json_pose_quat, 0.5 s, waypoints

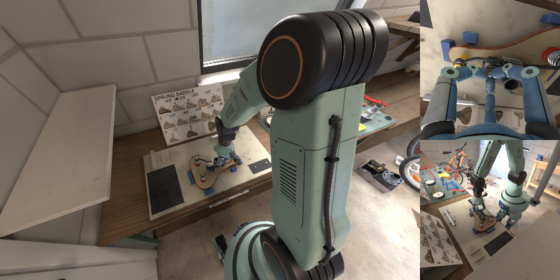R 367 -15 94, -1 0 -100, 33 95 -1, 7, tips 0 -12 132, 11 6 132, -9 6 132. Base. Head -22 51. Camera 43 182 709, 59 -23 -77, -37 -93 0
{"arm": {"position": [0.367, -0.015, 0.094], "rotation": [0.003, -0.165, -0.986, 0.003], "gripper": 0.007, "thumb": [0.000, -0.012, 0.132], "index": [0.011, 0.006, 0.132], "middle": [-0.009, 0.006, 0.132]}, "base": [0.000, 0.000, 0.000], "head": [-0.376, 0.886]}

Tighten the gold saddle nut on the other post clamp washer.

{"arm": {"position": [0.367, -0.014, 0.093], "rotation": [0.002, 0.068, -0.998, 0.003], "gripper": 0.015, "thumb": [0.000, -0.016, 0.132], "index": [0.014, 0.008, 0.132], "middle": [-0.012, 0.008, 0.132]}, "head": [-0.375, 0.886]}
